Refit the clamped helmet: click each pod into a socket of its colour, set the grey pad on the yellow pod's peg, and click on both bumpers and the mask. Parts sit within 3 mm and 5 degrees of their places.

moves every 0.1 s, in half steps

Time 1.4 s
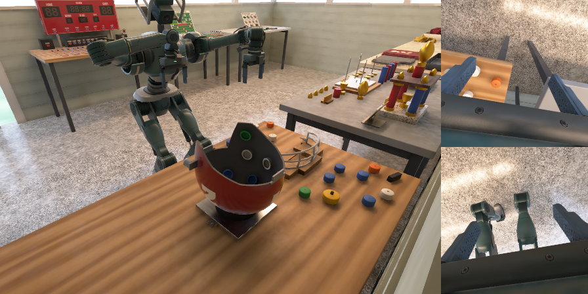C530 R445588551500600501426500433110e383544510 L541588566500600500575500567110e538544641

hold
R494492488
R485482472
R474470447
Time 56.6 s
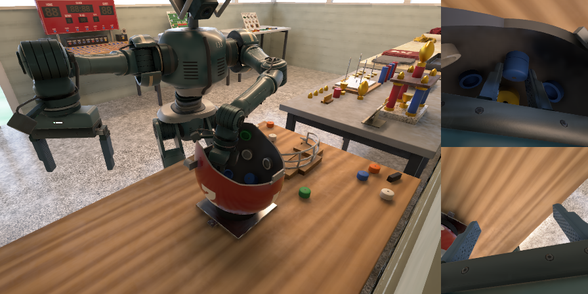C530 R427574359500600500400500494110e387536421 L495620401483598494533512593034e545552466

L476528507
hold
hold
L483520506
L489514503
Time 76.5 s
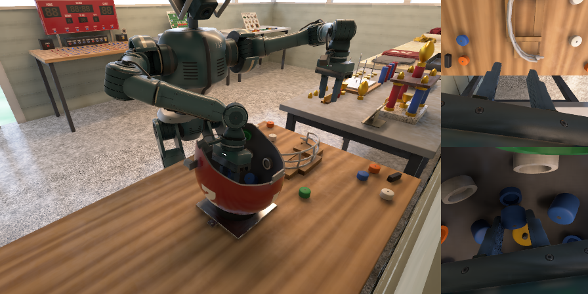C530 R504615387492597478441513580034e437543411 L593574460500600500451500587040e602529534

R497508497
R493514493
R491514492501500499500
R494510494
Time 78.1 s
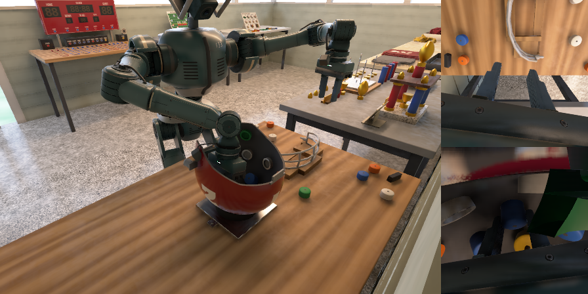C530 R502620384493597478441514579034e434545410 L593574461500600500451500587040e602529534

R497506500500502503500
R500500503
R501500504
hold
hold
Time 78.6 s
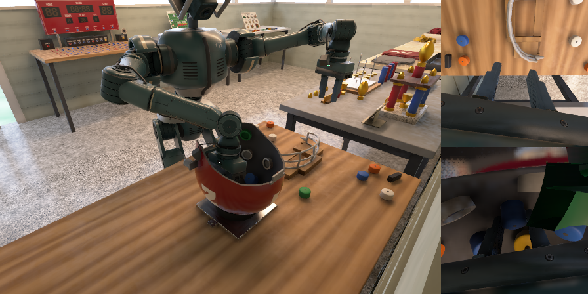C530 R502620384493597478441514579034e434545410 L593574460500600500451500587040e602529534

hold
R500500500500500500510
R499500499500500500506
hold
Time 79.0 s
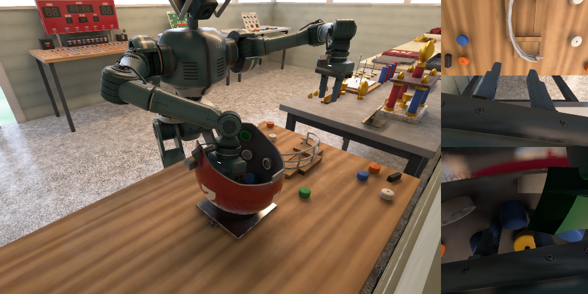C530 R501620384493597478441514579040e434545410 L593574460500600500451500587040e602529534

hold
hold
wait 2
R509488508 L513518490496490504514
R517472517501502499500 L527538478489478509500
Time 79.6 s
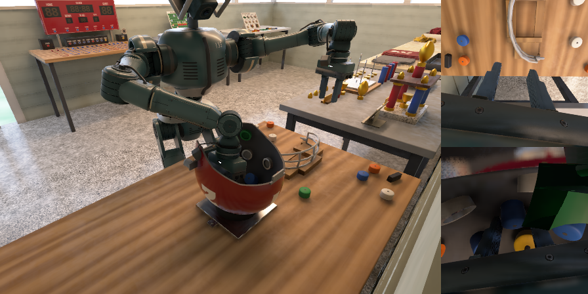C530 R502619385493597478441514580040e435545410 L594576459499600499448501586043e602530534

R519452518504514496500 L542562465482466513500
R513436513507530490500 L556578454476456516500
R503410503510540487500 L563588449472448517500
R491390497510546487500 L567590448469446517500
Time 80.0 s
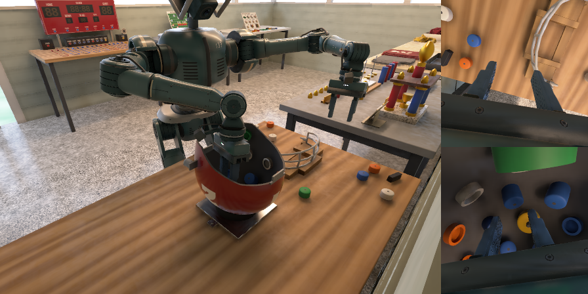C530 R505604387495599484458513590040e434539411 L605592450491598481424505564054e604538536

R479382490508548489500e475444506 L567590448469446517500
R467388485510548490500 L567590448469444518500
R452398478510548490500 L563590447468444516500
R433416471510546493500 L556584451469446515500e498536484
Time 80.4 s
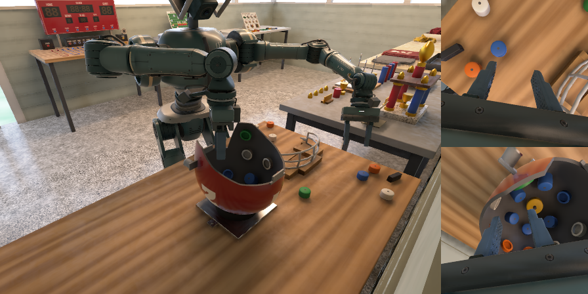C530 R498579384499600492495508600040e426529412 L619612438492589455404504526054e604548534

R413438466507548496500 L538566461475458512500e498530482
R400462462506546497500 L522546471483470509500
R390484461506544500500 L510524484492484503500
R385494458506544500500
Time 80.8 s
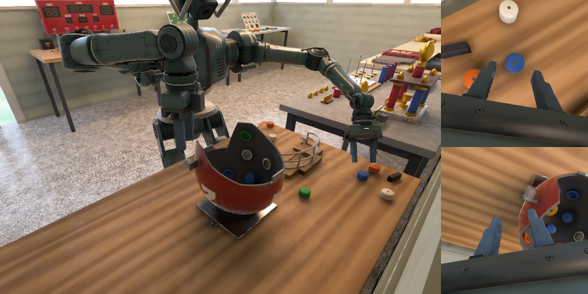C530 R476569376500600497530503595040e411527414 L625623432498582443400500502054e604553531

R385504458503542500500
R386510460501542501500
R385514461501542501500
R385516461501540499500e444510521
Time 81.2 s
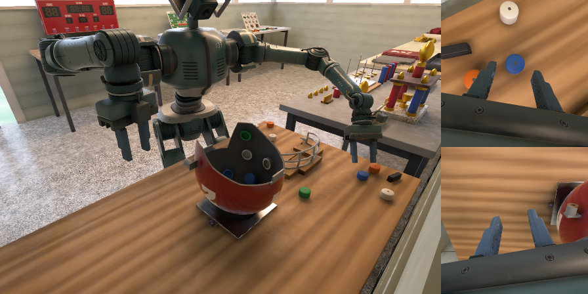C530 R451571367500600500559500581040e397530418 L625623432499582443400500502054e604553531

R386516462501538499500
R395514465500536500500
R419514475500530503500
R446510484500520503500
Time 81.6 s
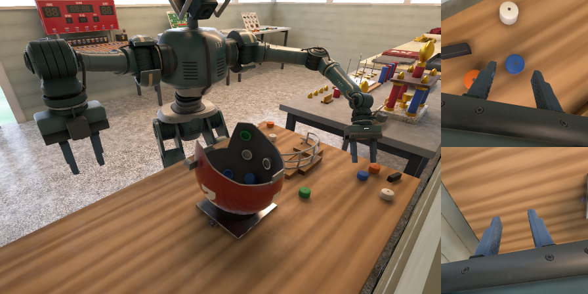C530 R429574359501600500579499562040e388532421 L625623432499582443400500502054e604553531

R473504491
R493502499500502500500
hold
hold
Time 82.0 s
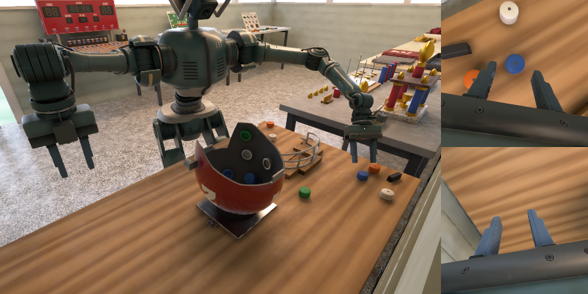C530 R425575358500600500581500558040e387533422 L625623432499582443400500502054e604553531

R501500499
hold
L499508496
L496522487
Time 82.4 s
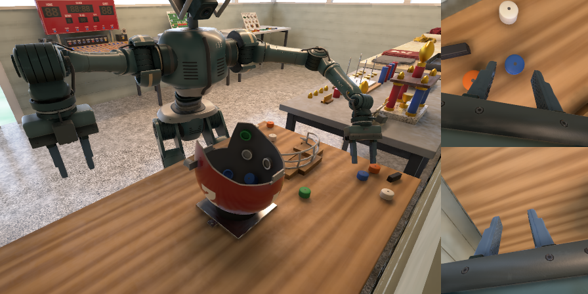C530 R425575358500600500581500558040e387533422 L624624431499582443400500502054e604554531

L497534480
L498540479
L498538482
L498532484
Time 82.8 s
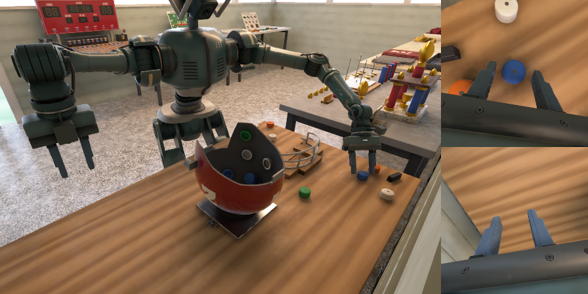C530 R425575358500600500581500559040e387533422 L624632427499582443400500503054e602558525

L500520489
L500508494
hold
hold
L500500500499500501460
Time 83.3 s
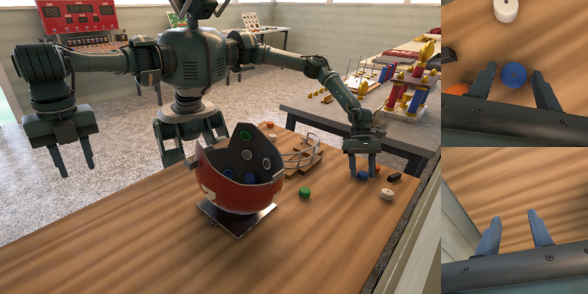C530 R425575358500600500581500559040e387533422 L624634426499582443400500502054e601560523

L500500500499500501460
L501500501500500500460
L500500500500500500460
L500500500500500500465
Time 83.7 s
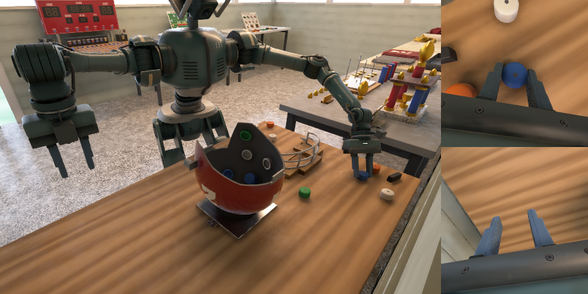C530 R425575358500600500581500559040e387533422 L624634426498582442400499503034e601560523

hold
hold
hold
L496478499503500500500
L489456495506502503500
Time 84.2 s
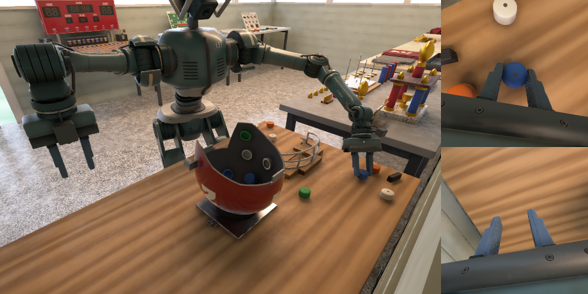C530 R425575358500600500581500559040e387533422 L623631426498582443400499503034e602559523

L466436486510504507500
L442428477514508508500
L423422467517508508500
L413426463516508510500
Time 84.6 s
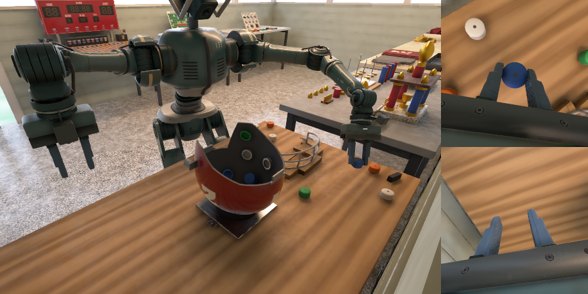C530 R425575358500600500581500559040e387533422 L610615420491588453400493507034e601550519

L410432463514508508500
L409436465513508507500e481456454
L406436462513506507500e477460449
L405440463511506505500e474468450
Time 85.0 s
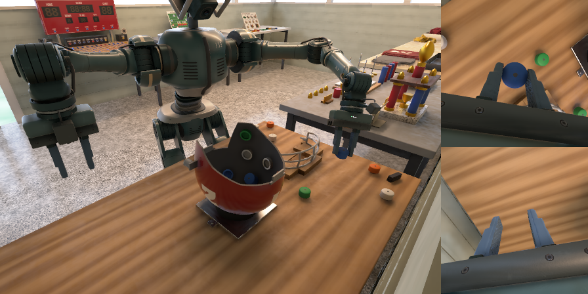C530 R425575358500600500581500559040e387533422 L590601412484591463401487511034e597542509

L402442463511506505500e468468447
L400444465511504505500e462466444
L400446465510504504500
L399450466511504503500
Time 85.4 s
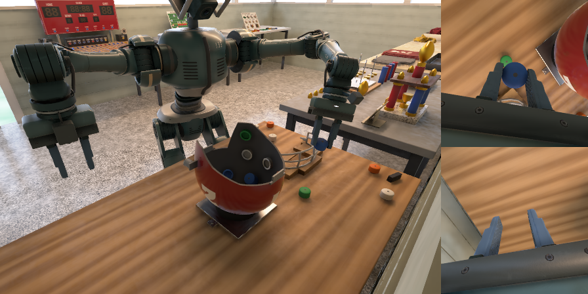C530 R425575358500600500581500559040e387533422 L568589404480594471402483513034e589534497

L395454468511504503500
L395460471510504504500
L395472474511502503500
L392482476511502503500
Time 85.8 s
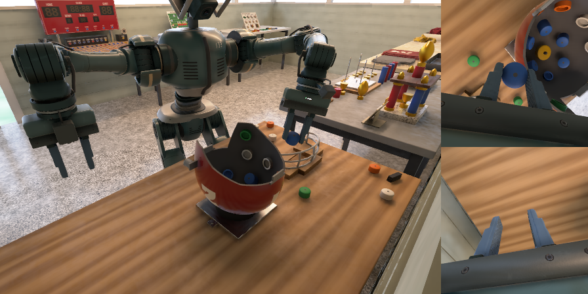C530 R425575358500600500581500559040e387533422 L544581398478595480403480514034e576530484

L395502482513502501500
L404522490514502500500
L409548499516502501500
L414568506518502501500
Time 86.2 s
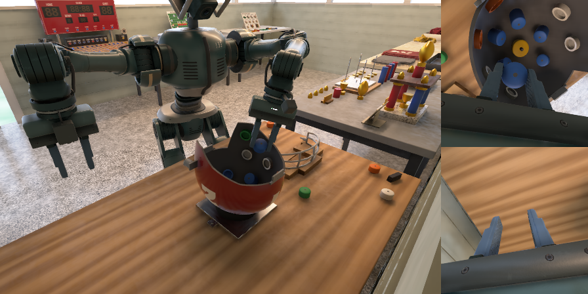C530 R425575358500600500581500559040e387533422 L523588397477597492403478513034e562532473

L421586515520502500500
L430592524520502500500
L444594532521500501500
L457586536520500500500
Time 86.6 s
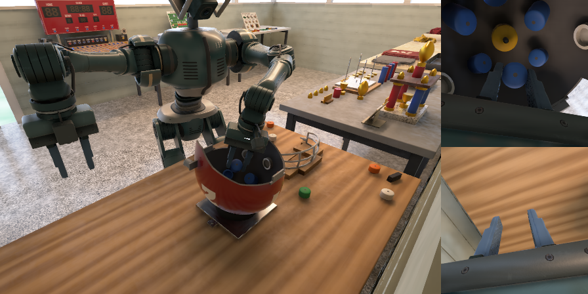C530 R425575358500600500581500559040e387533422 L509608403477597508403477510034e551542468

L469568534517502500500
L485544527511502500500
L495522514
L499506504
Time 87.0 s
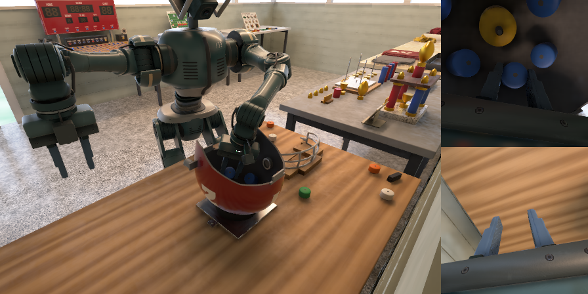C530 R425575358500600500581500559040e387533422 L505616407478596514403476509034e548548467

hold
hold
L500504506
L499510513501500499500e507494501
L500512514
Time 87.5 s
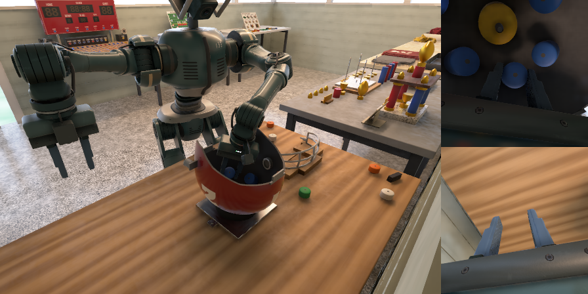C530 R425575358500600500581500559040e387533422 L505617409478596515403477509034e549548467

L499510510
L500508508
L497508509
L497510509
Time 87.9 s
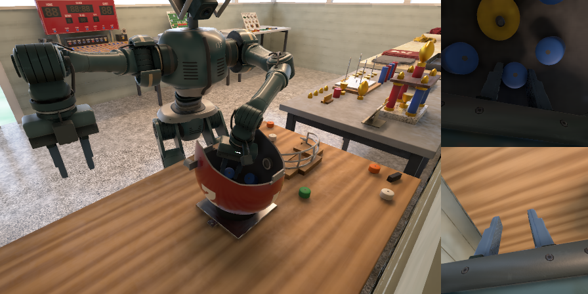C530 R425575358500600500581500559040e387533422 L505619411478596515403477509034e551548467

L499512510
L499512513
L497516517
L496520521
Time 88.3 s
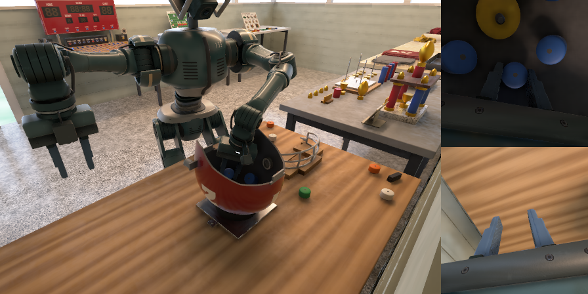C530 R425575358500600500581500559040e387533422 L505620412478597513403476509034e553548468

L496524524506502500500
L496524524
hold
hold
L496528527
